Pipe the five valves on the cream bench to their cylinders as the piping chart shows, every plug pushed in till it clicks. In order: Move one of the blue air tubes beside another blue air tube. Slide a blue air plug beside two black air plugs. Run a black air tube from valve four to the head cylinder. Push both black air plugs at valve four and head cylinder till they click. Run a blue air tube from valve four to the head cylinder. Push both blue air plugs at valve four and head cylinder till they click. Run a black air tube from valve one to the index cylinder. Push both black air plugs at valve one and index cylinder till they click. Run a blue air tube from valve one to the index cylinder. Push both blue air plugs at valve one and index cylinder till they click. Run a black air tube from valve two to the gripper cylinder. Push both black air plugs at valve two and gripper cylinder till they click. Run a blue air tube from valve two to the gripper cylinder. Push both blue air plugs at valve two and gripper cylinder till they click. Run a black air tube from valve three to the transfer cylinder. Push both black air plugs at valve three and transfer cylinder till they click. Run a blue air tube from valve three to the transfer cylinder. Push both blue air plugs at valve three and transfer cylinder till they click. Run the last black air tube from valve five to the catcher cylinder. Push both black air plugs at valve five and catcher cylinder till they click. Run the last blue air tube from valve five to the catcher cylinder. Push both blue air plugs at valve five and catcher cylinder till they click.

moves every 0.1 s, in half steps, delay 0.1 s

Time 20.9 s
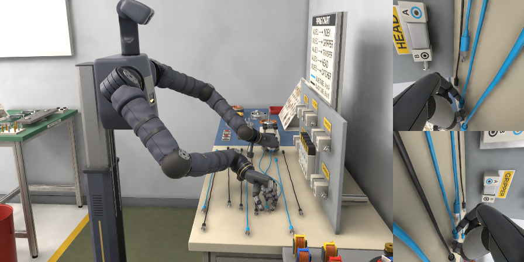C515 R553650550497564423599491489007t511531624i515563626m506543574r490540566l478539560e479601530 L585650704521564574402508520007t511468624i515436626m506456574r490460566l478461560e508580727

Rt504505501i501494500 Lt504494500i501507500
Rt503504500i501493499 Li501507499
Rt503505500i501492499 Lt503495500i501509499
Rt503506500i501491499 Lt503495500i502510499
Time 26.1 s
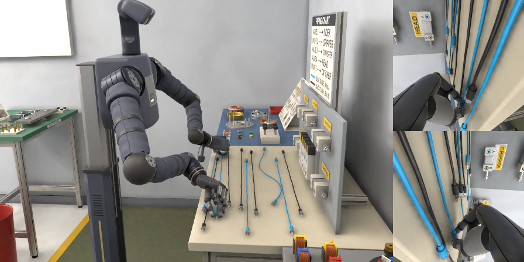C515 R510650540498564423599493491000t512536624i516558626m506544566r490542558l478541553e454597509 L525650697511563577401507509000t513464624i516441626m507456566r490458558l478459553e488592738

Rt502507498i501493498r500500501 Lt501493498i501507498
Rt501503499i501497499r500500501 Lt500497499i500503499
Rt500499500i500501500r500500499 Lt500501500i500499500
Rt500498500i500502500r500500499 Lt500502500i500498500
Rt500497500i499503500 Lt501503500i500497500
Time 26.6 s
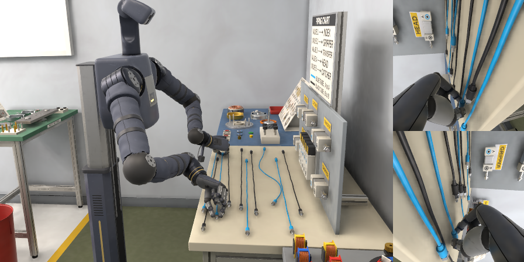C515 R510650540498564423599493491001t513535624i516559626m506544566r490542559l478541553e454597509 L525650697512563576401507509002t513465624i516441626m507456566r490458558l478459553e488592738

Rt500496500i499504500 Lt500504500i499496500
Rt501496500i499506500m500500502r500500502l500499502 Lt501504500i499495500m500500502r500500502l500500502
Rt502498500i500503500m500499505r500499505 Li499498499m500502504r500500503l501502503
Ri500501499r500500504l501498503 Lt502501500i500500499m500502504r500502506
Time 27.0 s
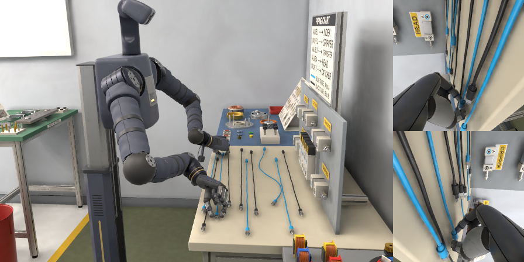C515 R510650540497564423599493491007t513531625i515563626m506544566r490542558l478541553e454597509 L525650697512563576401507509008t513469624i515437626m507456566r490458559l478459554e488592738

Rm500500505r500500503l501498503 Lm500501504l501501504
Rt503500500m500500502r500500502l501499503 Lt502501500
R500490500m500500502r500500502l500500502 L500492500t503501500m500500502r500500502l500500502
R504472500t503500500m500500502r500500502l500500502 L500484500m500500502l500500501
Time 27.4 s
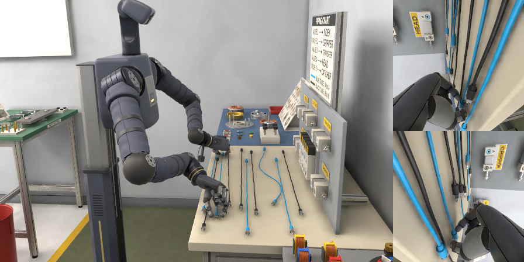C515 R510650540497564423599493491008t513530624i516564625m507543572r490541563l479539557e454597509 L525650697512563576401507509008t513469624i515436625m507458571r490460564l479461558e488592738

R519456500t501500500i500499500 L504472498t501500500r500500501l500500501
R537444501r500499501l500500502 L507464493m499499502
R562446503t499500500r500499501 L515458483e495510497
R586454506e554490515 L526458473500502500500t499500500e472540488
